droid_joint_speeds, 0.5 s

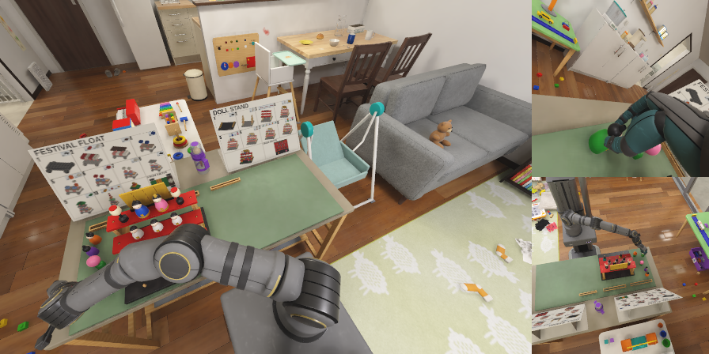R joints -48 71 37 59 81 -40 -93, 373 583 55, 17 13 -98, 78 59 21, 9, tips 13 24 105, 13 54 105, 5 37 60. Torso joints 508. Base. Camera 11 127 728, 60 -28 -74, -42 -91 0

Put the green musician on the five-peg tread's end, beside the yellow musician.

[0.05, -0.14, 0.08, 0.06, 0.12, -0.07, -0.14, 1.00, 0.000, 0.000, 0.000, 0.000, 0.000, 0.000, 0.000, 0.000, -0.007, 0.000, 0.000, 0.000, 0.000]
